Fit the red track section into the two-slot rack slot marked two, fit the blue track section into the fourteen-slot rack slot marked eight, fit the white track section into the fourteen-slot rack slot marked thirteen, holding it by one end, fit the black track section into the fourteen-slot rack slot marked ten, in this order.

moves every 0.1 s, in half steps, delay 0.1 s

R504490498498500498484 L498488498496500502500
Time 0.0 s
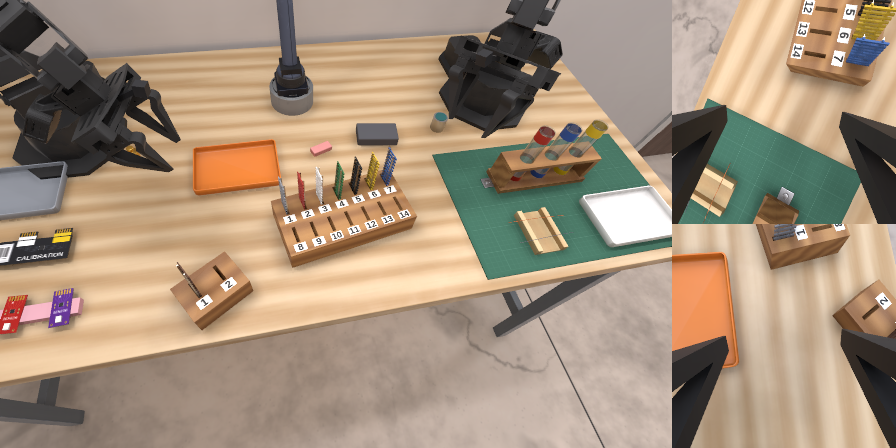C558 R443604343551585490508484402066 L554597357472587458445521581066

R512490497
R525494497500498500500
R549496497502494502500
R573496498501490506500
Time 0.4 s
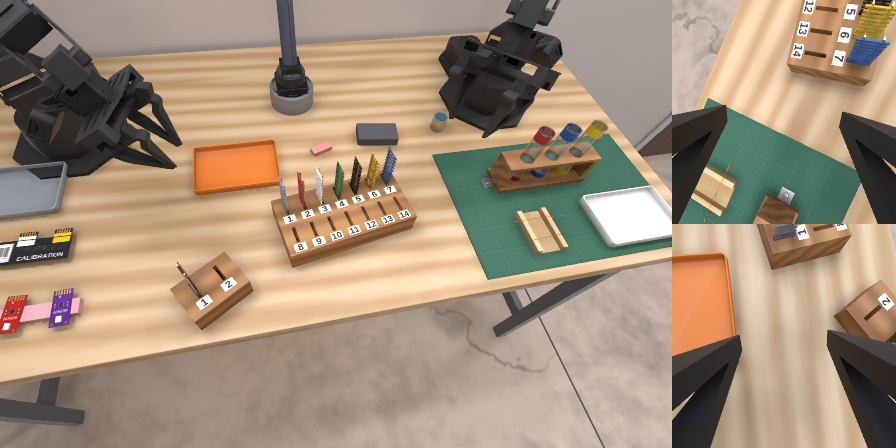C558 R444605343551586491508485402050 L554597357473587458445521581066

R595498500503484510500
R608500502505480513500
R616502503506478515500
R619504501508478515500
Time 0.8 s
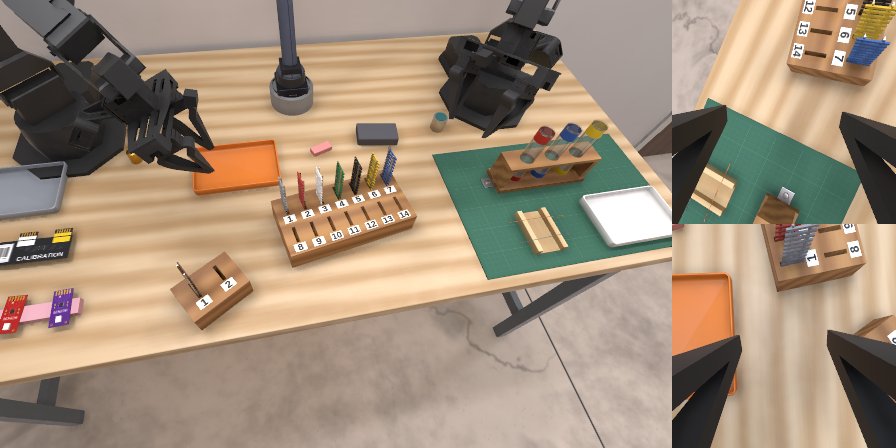C558 R458606343545589498518489402050 L554597357473587458445521581066

R621504501508478515500
R619504501506478515500
R606502502505482513500
R590498502503486508500
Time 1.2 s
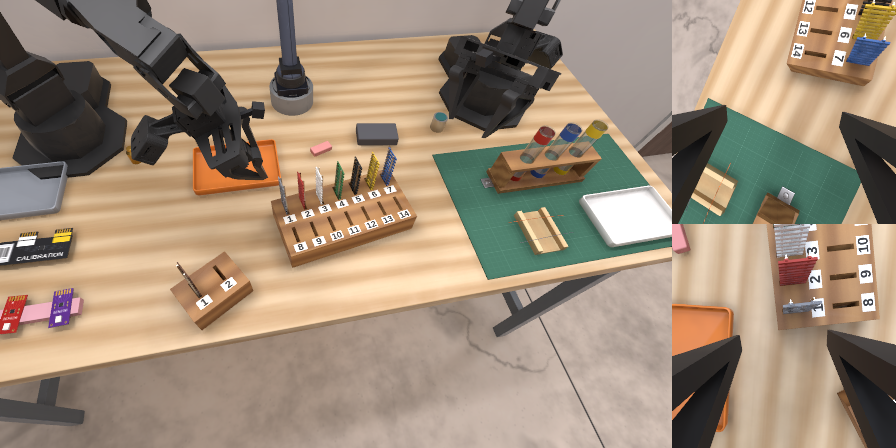C558 R477609343535593508530496405050 L554597357473587458445521581066

R570494502503490506500
R550490499
R532488498
hold
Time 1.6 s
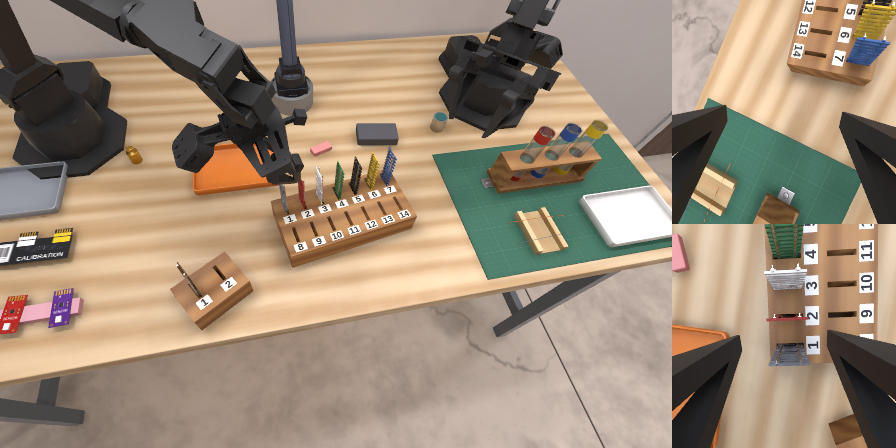C558 R487611344530595512536501407050 L554597357473587458445521581066

hold
R508484499
hold
R508492501
R511508505
R513524507497502494500
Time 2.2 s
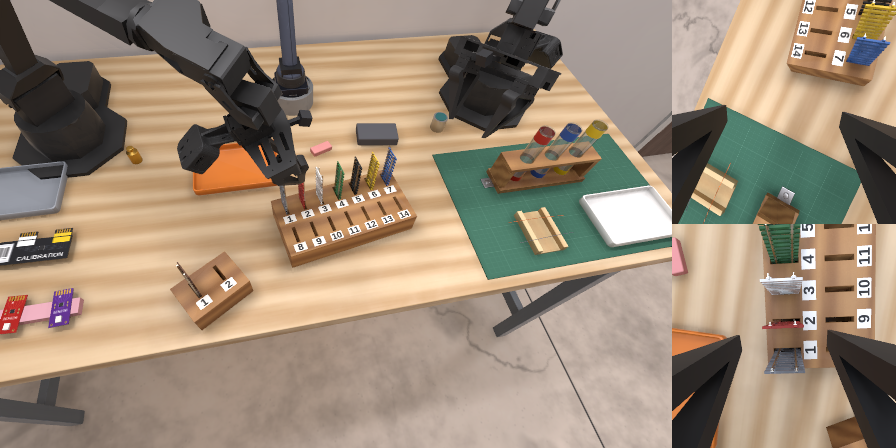C558 R488611344530595512536501407050 L554597357473587458445521581066

R515542510497504492500
R513544509497504492500
R511540507
R510530505
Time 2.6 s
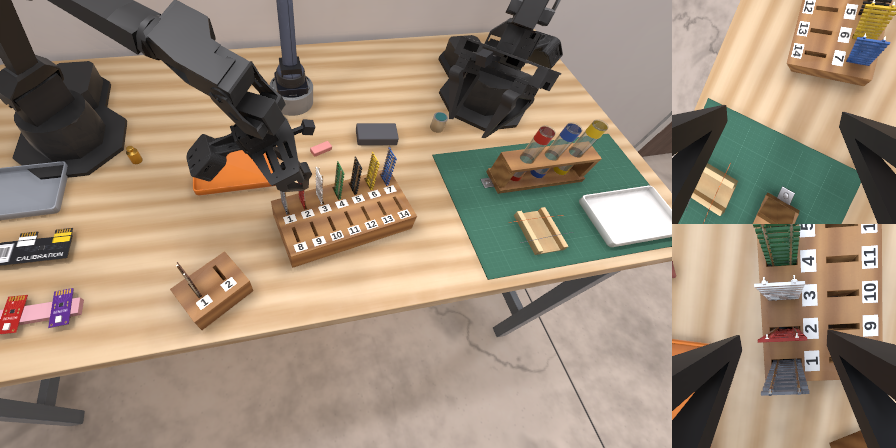C558 R490617345532594510534498406050 L554597357473587458445521581066

R508522503
R506512503
hold
hold
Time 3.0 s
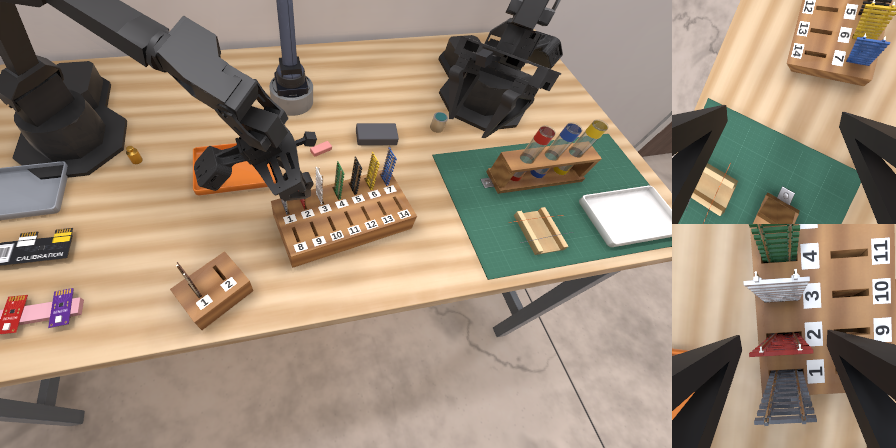C558 R491623345533594510534498406050 L554597357473587458445521581066

hold
R504492502498500496460
R504492502498500496460
R504492502500498496460
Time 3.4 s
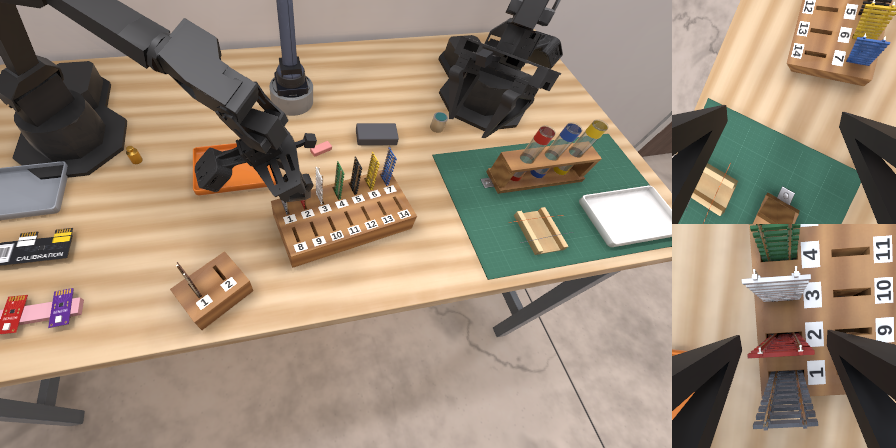C558 R491623345533594510533498406047 L554597357473587458445521581066

R504488502500498496462
hold
hold
hold
hold
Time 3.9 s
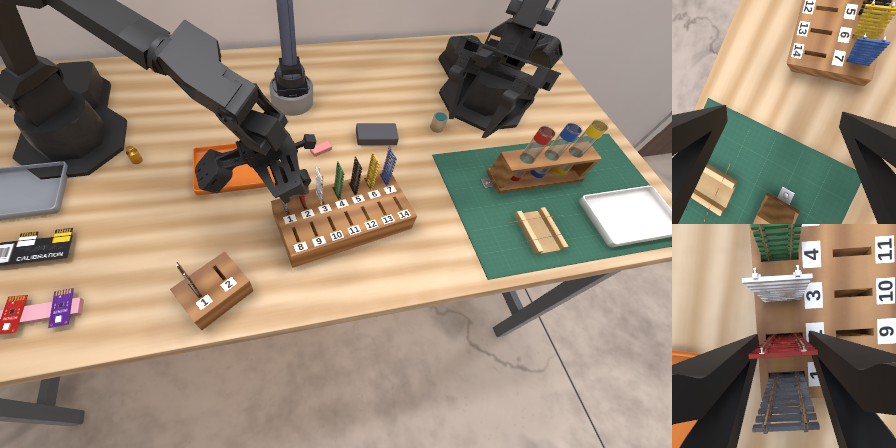C558 R491624345534594510534498406029 L554597357473587458445521581066

R506460501496500496500
R508432499495500493500
R510412501
R510398501
R508392497
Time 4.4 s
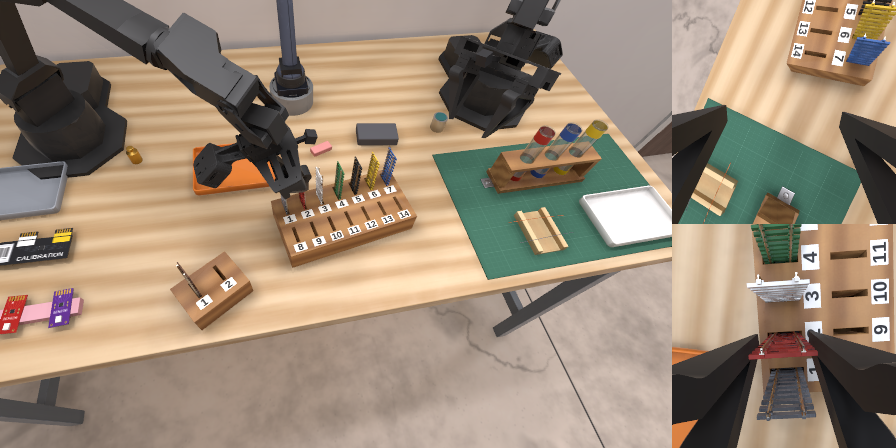C558 R491620345532594510534498406029 L554597357473587458445521581066

R507394491493500491500
R509412473493498491500
R509432453491496493500
R497446431487494491500
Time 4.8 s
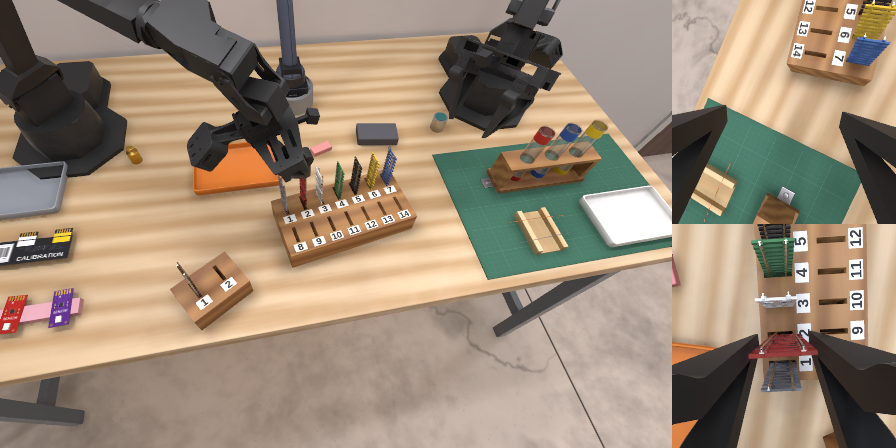C558 R492610344533594509535496406029 L554597357473587458445521581066

R479462417483494488500
R449472416481492486500
R422474421477490485500
R401468431476490483500
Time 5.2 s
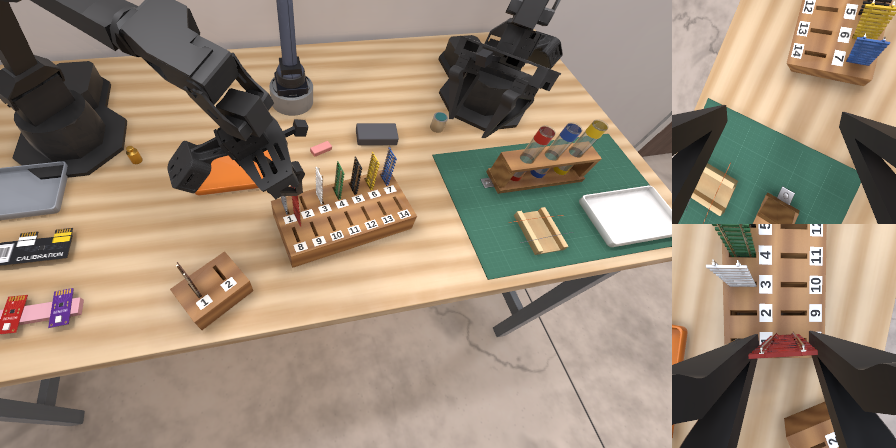C558 R487609332535594503540488409029 L554597357473587458445521581066

R394466438476490483500
R392472440476490483500
R396474440477492485500
R408476444481494488500
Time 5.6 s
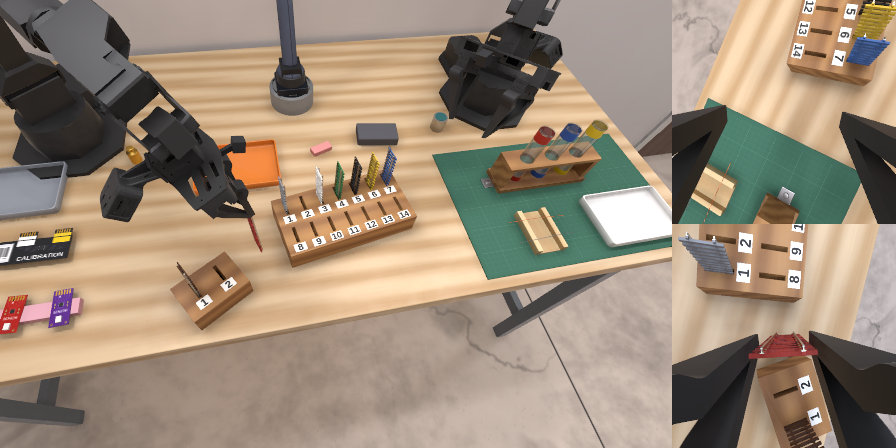C558 R470608321541591495545475414029 L554597357473587458445521581066

R427478452487498491500
R450488464492498495500
R471496475498500498500
R488496485500500498500
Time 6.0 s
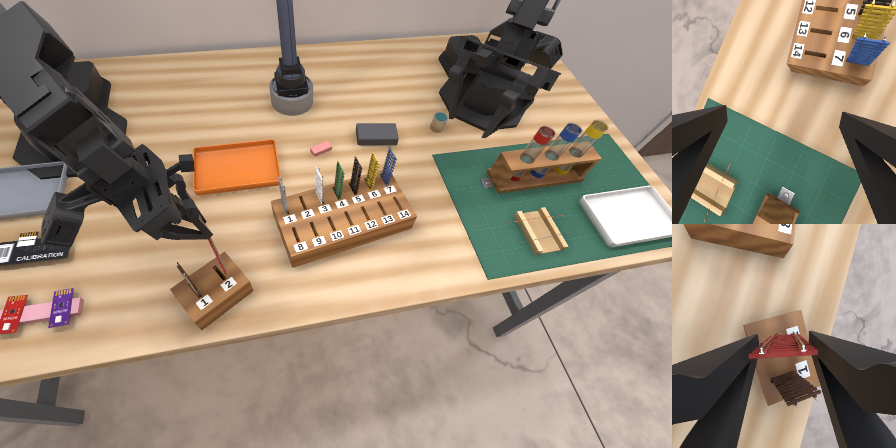C558 R458609313542590491547470417029 L554597357473587458445521581066

R497496492
hold
R502494496
hold
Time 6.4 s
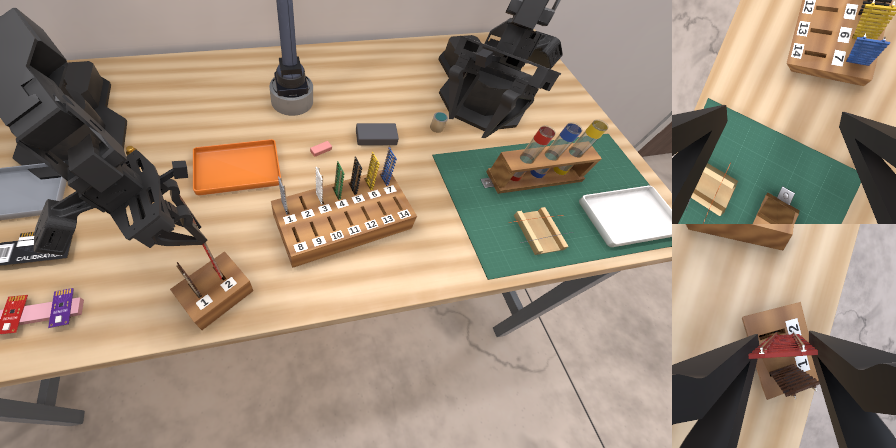C558 R457610312542590492547471417029 L554597357473587458445522581066

hold
R498498498500500500500
R496506498502500502500
R496510500504500502500
R496512498504500502500
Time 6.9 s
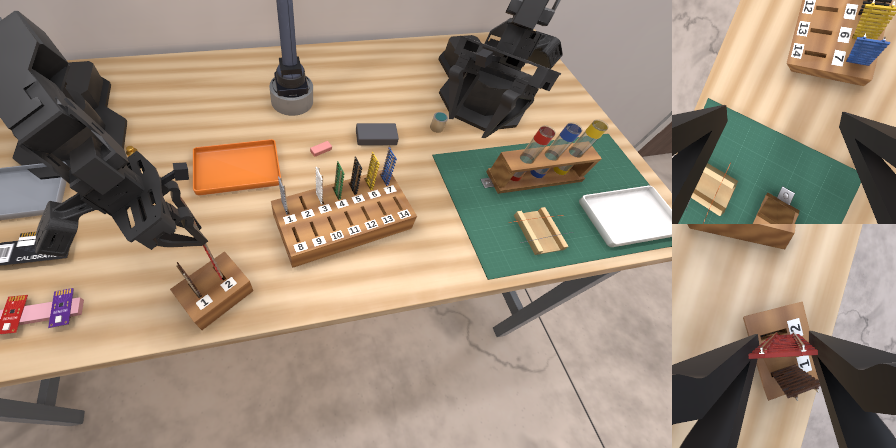C558 R457611312541591493547472416029 L554597357473587458445522581066

R498512498504500502500
R500512498
R500506498502500502500
hold
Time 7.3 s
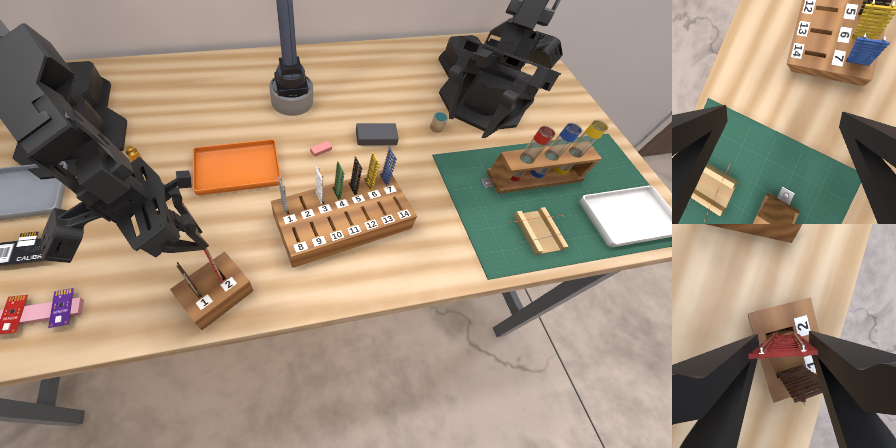C558 R456614312539592495548475416029 L554597357473587458445522581066

hold
hold
R498498502498490500500
R494502503496478502500
R491502507496470500500
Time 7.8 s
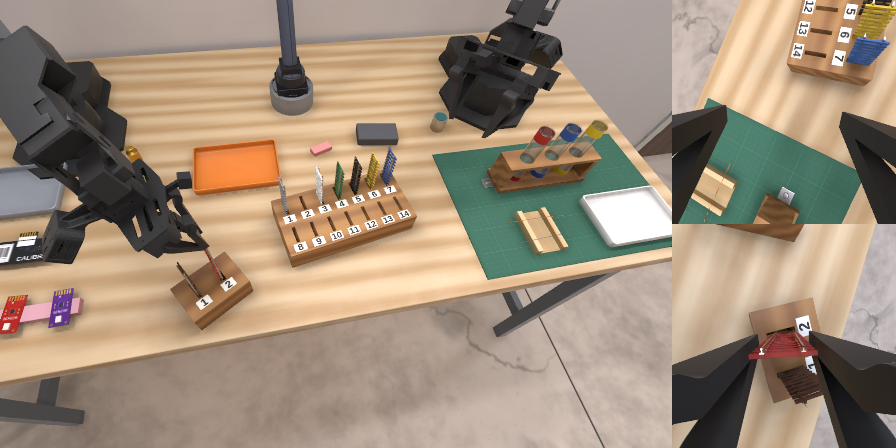C558 R456615312539592496550475417029 L554597357473587458445522581066

R489502507498470500500
R489496505500480500500
R494488499502488500500
R503488492509496507500
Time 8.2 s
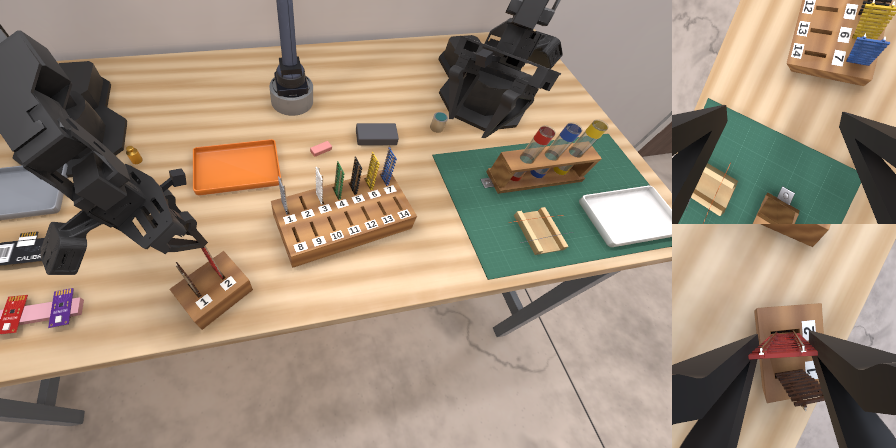C558 R455615314539592501563474427029 L554597357473587458445522581066

R514490481517500514500
R521492476520502518500
R523494474518500516500
R521496478515500514500
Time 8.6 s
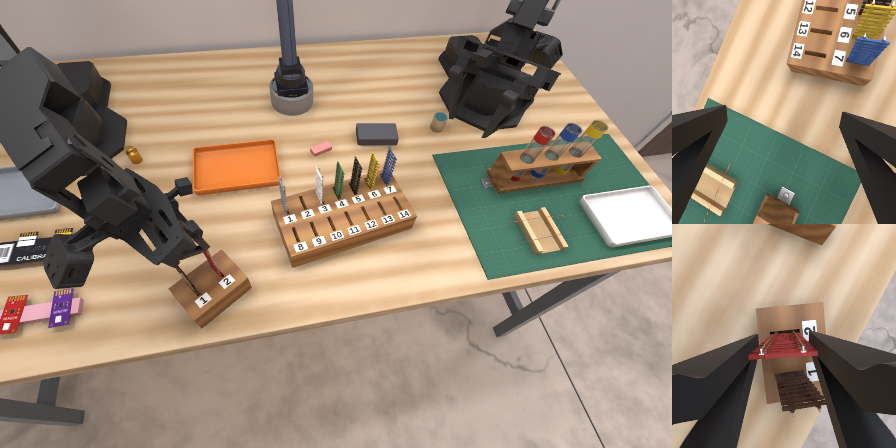C558 R456616312531595510565487425029 L554597357473587458445522581066

R518496482509498509500
R513492487506500505500
hold
hold
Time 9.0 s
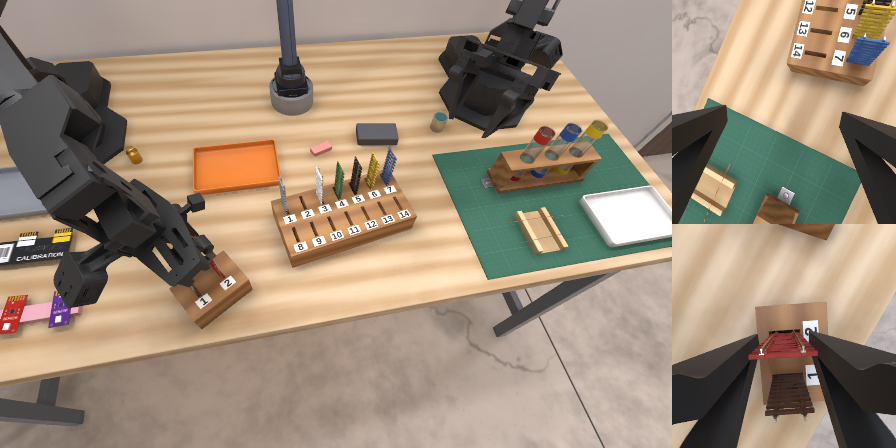C558 R458618310525595517565497424029 L554597357473587458445522581066

hold
R504500498496498498500
R504514502498498498500
R504528502
R504532504
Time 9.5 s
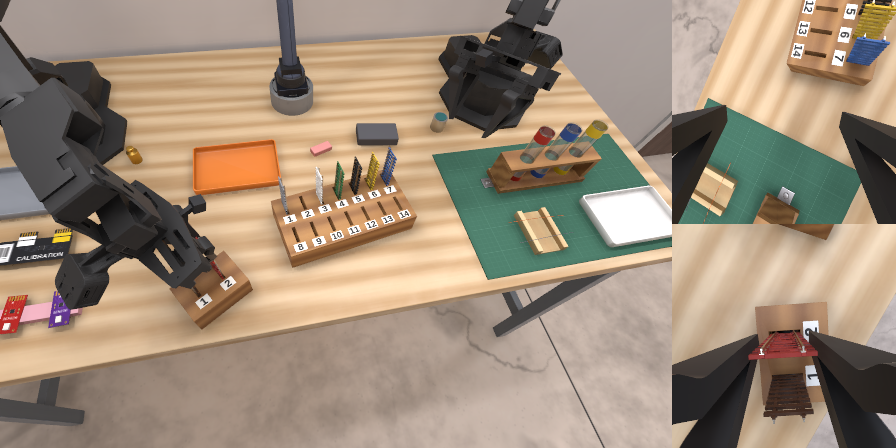C558 R458618310525595518566497425029 L554597357473587458445522581066

R504528502
R502520500
R502510498
hold
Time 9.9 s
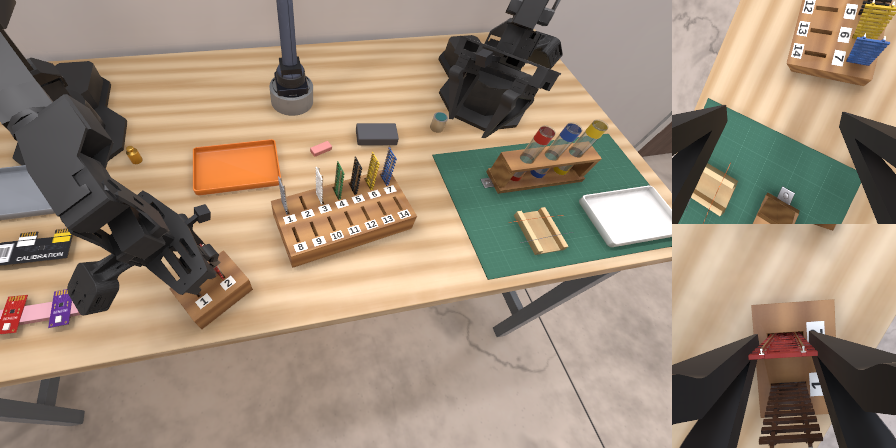C558 R458624310524595518566497425029 L554597357473587458445522581066

hold
R502498498498498500521 L498488498498500502484
R502494498
R502480498496500498500
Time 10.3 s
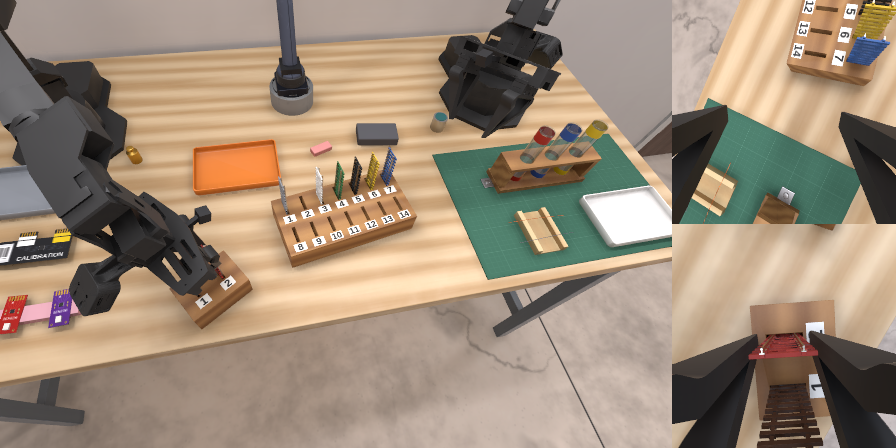C558 R458624310525595518566497425034 L554597357473587458445522581061

R506464497494500495500
R506448497 L496488496
R504430496493500493500 L492490495
R502408496 L482496496497502506500
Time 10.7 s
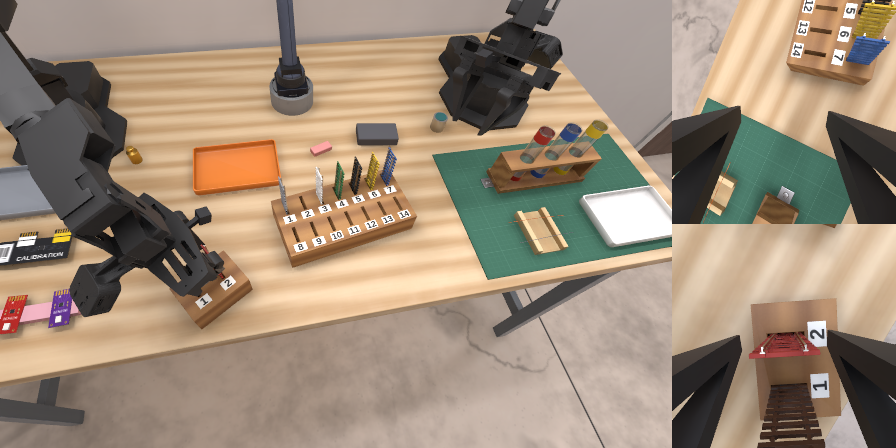C558 R458624310524595518566498425050 L554597357473587458445521581050

R496394500 L468502498499506508500
R478396518492500495500 L450508501500512514500
R456408535494500495500 L435514503504516521500
R434422555 L425518504505520527500
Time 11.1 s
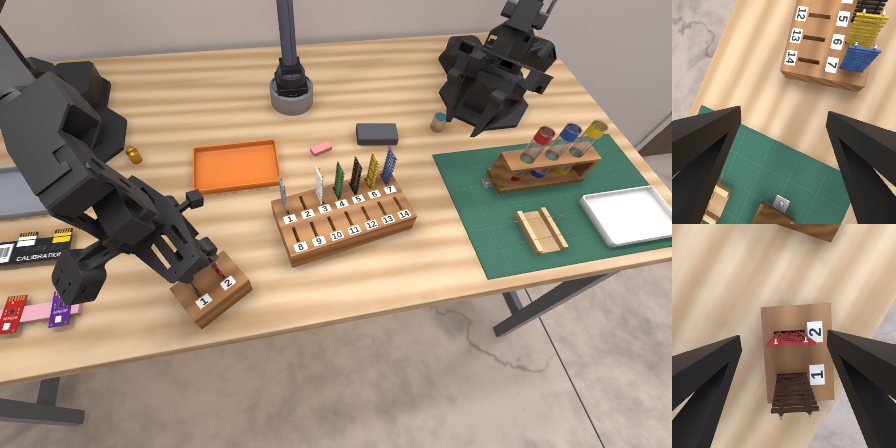C558 R457615311524595518566497425050 L551598357469586460446519582050

R418436569 L419520503505522531500
R411444577 L417524503507522531500
R411450579496500498500 L419524503507520531500
R420458572 L429526504507516527500
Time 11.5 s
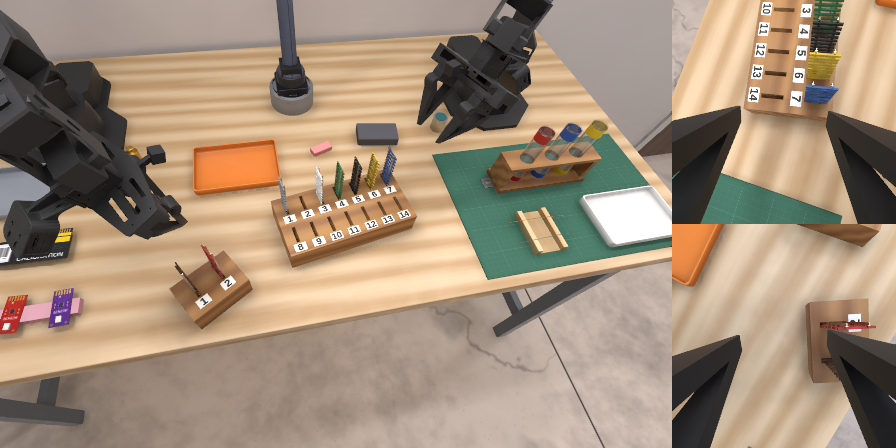C558 R445607321524595518566497425050 L539602358453582467456510589050

R431464559 L441524504506512523500
R447470544 L455520503504508519500
R465476528 L470514503
R478480518 L482506500501502508500
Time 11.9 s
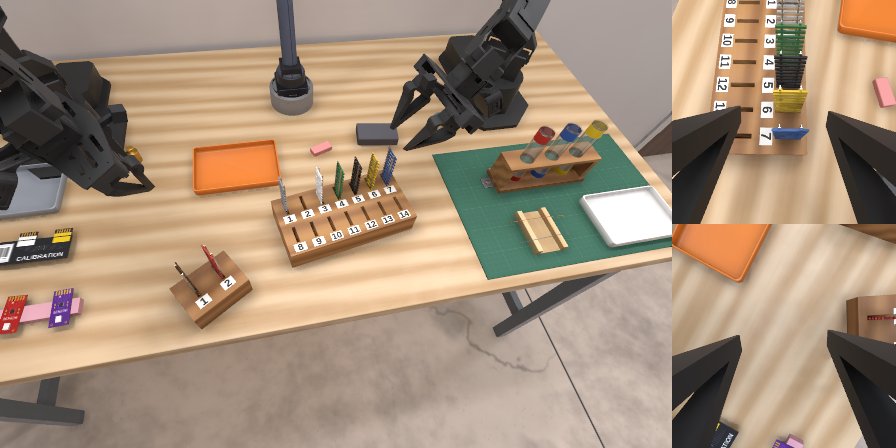C558 R434603331524595518566497425050 L529607359440576475464502593050

R489484509
L494498499
hold
hold
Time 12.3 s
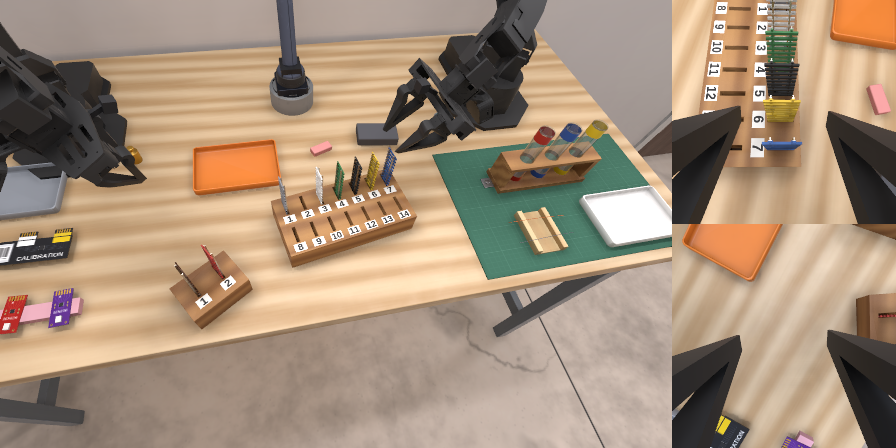C558 R432602333524595518566498425050 L527608359438575477464500593050

L500506498498498502500
L504518498498494504500
L506532499495492506500
L508542499495488506500
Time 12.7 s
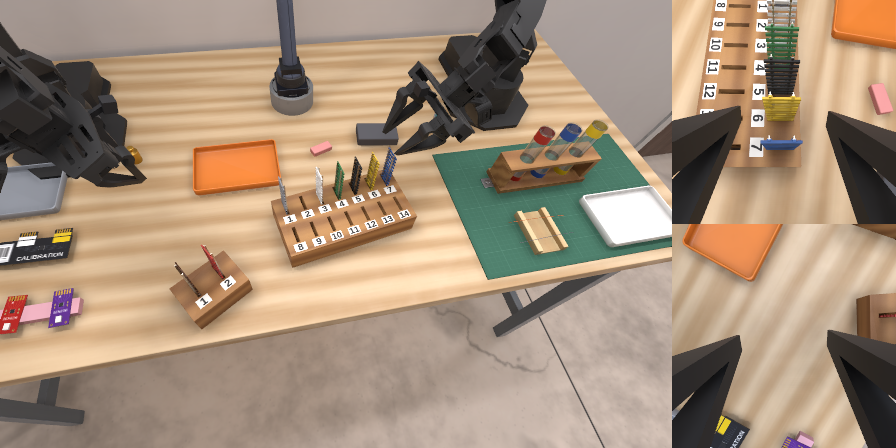C558 R432602333524595518566498425050 L528611359438574476464500593050

L508544497
L506540497498490504500
L502530496
L502520496
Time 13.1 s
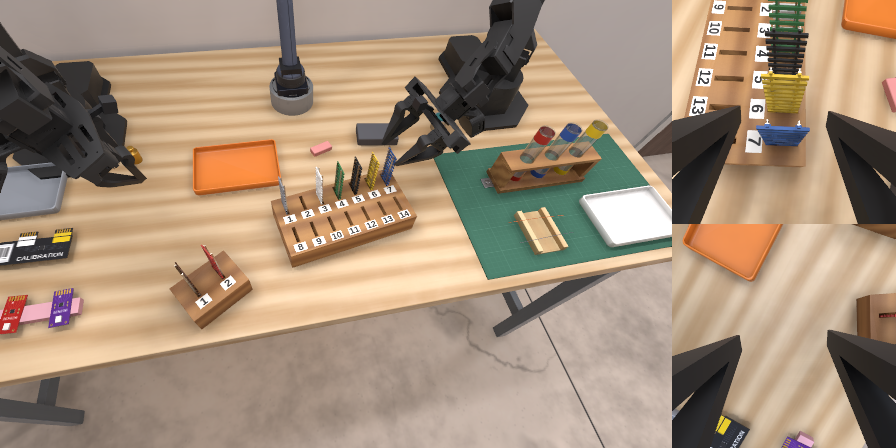C558 R432602333524595518566498425050 L529618359438573471460501592050

L500510496
hold
hold
hold
